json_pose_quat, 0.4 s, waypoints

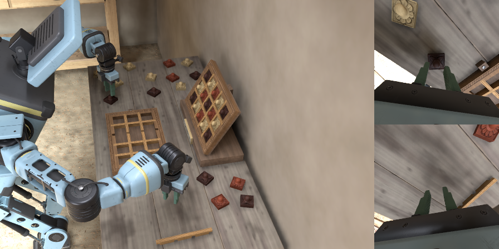R 568 -380 67, 0 0 -100, 78 -63 0, 30. L 410 304 58, 0 0 -100, 48 -88 0, 36. Base. Camera 385 -1309 1238, 18 73 -66, 98 -22 3
{"right": {"position": [0.568, -0.380, 0.067], "rotation": [0.001, -0.903, -0.431, 0.001], "gripper": 0.030}, "left": {"position": [0.410, 0.304, 0.058], "rotation": [0.001, -0.969, -0.249, 0.000], "gripper": 0.036}, "base": [0.000, 0.000, 0.000]}

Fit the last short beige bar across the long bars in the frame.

{"right": {"position": [0.585, -0.451, 0.067], "rotation": [-0.001, -0.976, -0.216, 0.003]}, "left": {"position": [0.411, 0.304, 0.058]}}
